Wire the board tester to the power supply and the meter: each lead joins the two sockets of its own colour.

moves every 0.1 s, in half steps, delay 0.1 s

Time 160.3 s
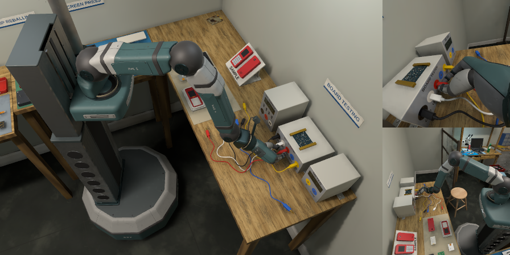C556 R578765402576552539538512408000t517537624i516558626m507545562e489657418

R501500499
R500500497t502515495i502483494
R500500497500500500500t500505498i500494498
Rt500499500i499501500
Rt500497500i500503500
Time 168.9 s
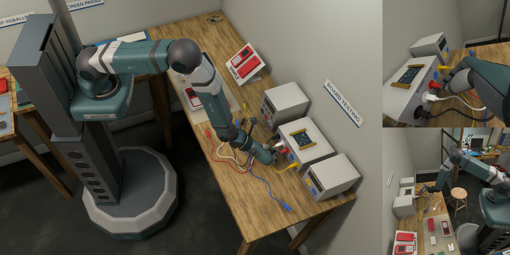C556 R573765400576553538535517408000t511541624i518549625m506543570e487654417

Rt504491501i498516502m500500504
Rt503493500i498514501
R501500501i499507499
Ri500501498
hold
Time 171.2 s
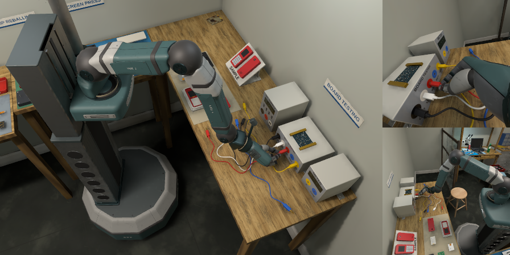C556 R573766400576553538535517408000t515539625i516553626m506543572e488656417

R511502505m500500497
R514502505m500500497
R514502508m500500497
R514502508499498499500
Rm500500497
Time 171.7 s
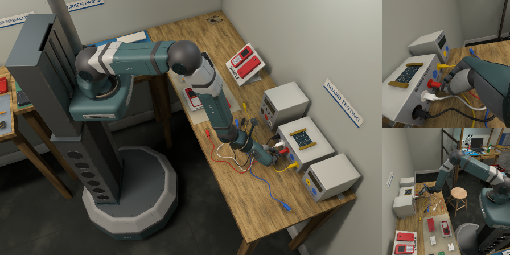C556 R574766400575553538535517408000t513539625i516552626m506543567e488656417

hold
hold
Rt505527488i505472486m500501498
R516502507i505473487
R517502505t505526489
Rt505525489i505474487m500501499
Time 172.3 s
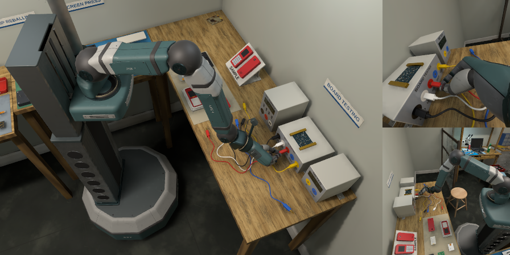C556 R574766400575553538535517408000t513539625i517552626m506544563e488656417

R519502507i505474488
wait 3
Rt505525490i505475489
hold
hold
R513504507t505522492i504479491
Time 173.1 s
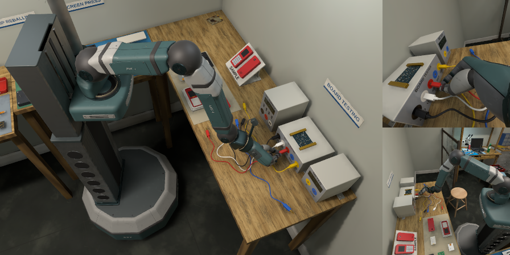C556 R574766400575553538535517408000t512538625i517552626m506545563e488656417

R507504504t504520493i503481492
R503506503500500500500t504518494i503483493
R500506503t504517494i503484493
R500506503t503516495i501485494
R500508503t502515495
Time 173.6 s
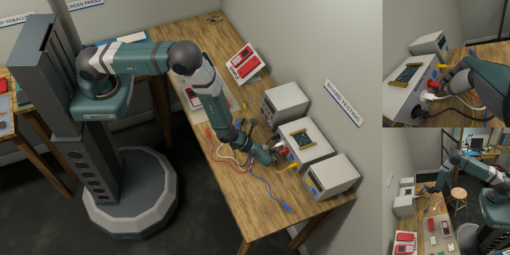C556 R573766400576553538535516408000t514538625i516552626m506545563e488656417

Ri503485495
hold
Rt502514495
Ri500486495
hold
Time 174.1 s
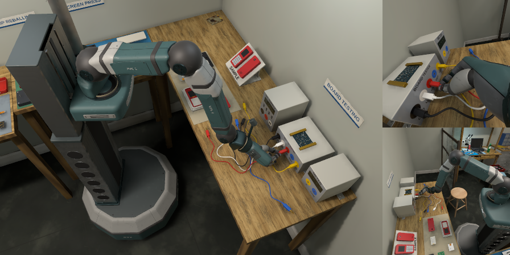C556 R573767400576553538535516408000t515537625i519552626m506545563e488656417

hold
R500504503t502516495
R499502501t501505499i501496499m500498511
Rt501510497i501491497m500498510
R499504501500500500500t502515495i503486495m500499505
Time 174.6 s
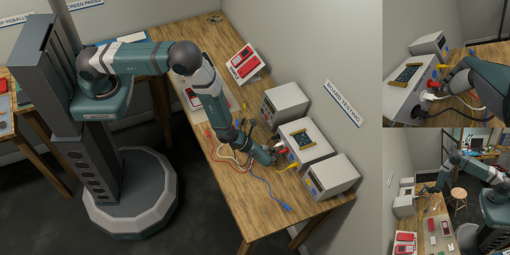C556 R573766400576553538535516408000t514536625i516552626m506543570e488656417

Rt502517494i503484494m500500497
Rm500500497
Rm500500497
Rm500500497
hold
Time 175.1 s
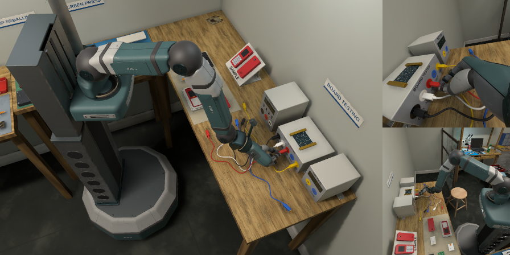C556 R573766400576553538535516408000t516537625i520551626m506543567e488656417

hold
Rt501515495i499486494m500500499
Rt500508497i498494497m500500503
Rt500499499i498505500m500500506
Rt500496499i498512500m500500509
Ri498511499
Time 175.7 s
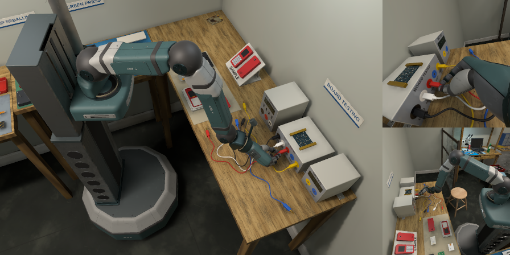C556 R573767400576553538535516408000t515535624i518555625m506543571e488656417

Ri497509499
Ri498503500
Ri499500501
hold
hold
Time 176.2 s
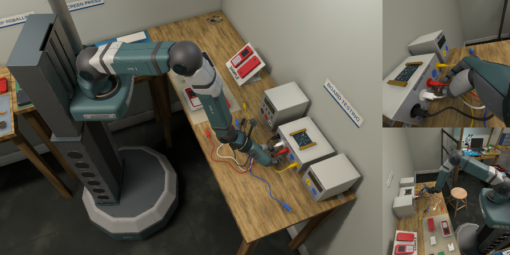C556 R573767400576553538535516408005t515532624i515562626m506543575e488656417

R500498500i500499500
hold
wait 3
Rt500504500i501494500
R500498500
Rt500504500i501494500
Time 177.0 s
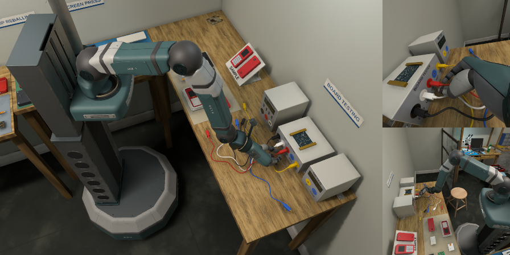C556 R573766400576553538535516408001t515535624i516558626m506543575e488656417

Rt500504500i501493499
Rt500504500
Rt500501500i500498500
Rt501506498i501493498m500500499
Rt501512496i502487495m500500497
Rt502516494i503483493
Rm500500497
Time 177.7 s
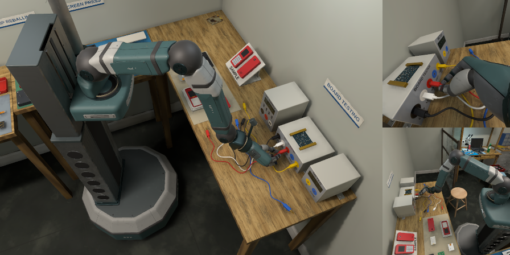C556 R573766400576553538535516408000t515537624i516553626m506543573e488656417

Rm500500497
Rt501515495m500500497
Rm500500497
hold
R504500501t501514495i502485494m500500497
R507500501
R509498503
R510498504m500500497
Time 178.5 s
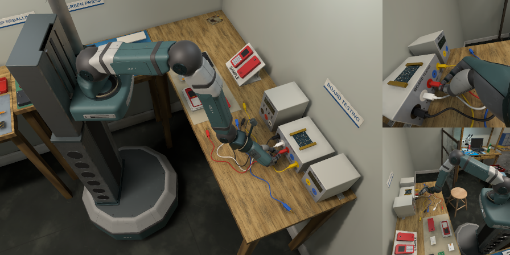C556 R573766400576553538535516408000t514538624i516553626m506543566e488656417

R510498504
R513500504500498500500
Rm500501498
hold
hold
